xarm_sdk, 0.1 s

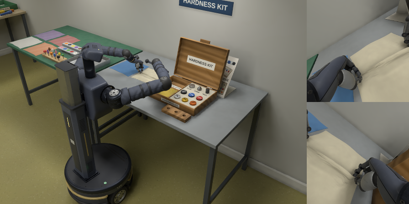R 637 -93 15, -1 8 -100, 99 14 0, 0, tips 13 43 121, 24 52 123, 7 45 63, -10 43 56, -22 42 51. L 614 120 16, 2 -19 -98, -100 -6 -1, 0, tips 15 -40 122, 17 -54 124, 7 -45 63, -10 -43 56, -22 -42 51. Base. Camera -859 -1468 1123, 60 59 -55, 69 -72 -1
right.set_servo_cartesian([636.7, -92.7, 14.8, -180.0, -4.8, 97.9])
right.set_gripper_position(0)
right.move_thumb(13.4, 42.9, 121.3)
right.move_index(23.7, 51.6, 123.3)
right.move_middle(6.7, 44.7, 62.8)
right.move_ring(-10.4, 42.9, 55.8)
right.move_little(-22.2, 42.0, 50.9)
left.set_servo_cartesian([614.3, 120.0, 15.7, -179.7, -10.8, -86.4])
left.set_gripper_position(0)
left.move_thumb(15.1, -40.3, 122.1)
left.move_index(16.5, -54.0, 123.5)
left.move_middle(6.7, -45.2, 62.8)
left.move_ring(-9.9, -43.2, 55.7)
left.move_little(-22.0, -41.8, 51.2)
base.move(0.0, 0.0, 0.0)

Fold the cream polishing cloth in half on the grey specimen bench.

right.set_servo_cartesian([636.9, -92.7, 21.6, -180.0, -4.8, 97.9])
right.move_thumb(17.9, 59.4, 114.6)
right.move_index(19.4, 36.2, 115.4)
right.move_middle(6.7, 44.4, 63.4)
right.move_ring(-10.6, 43.2, 55.6)
right.move_little(-21.8, 42.1, 51.1)
left.set_servo_cartesian([614.5, 120.0, 21.6, -179.7, -10.7, -86.3])
left.move_thumb(18.0, -58.6, 114.5)
left.move_index(20.5, -35.1, 114.5)
left.move_ring(-9.9, -43.7, 55.4)
left.move_little(-21.3, -41.0, 51.9)
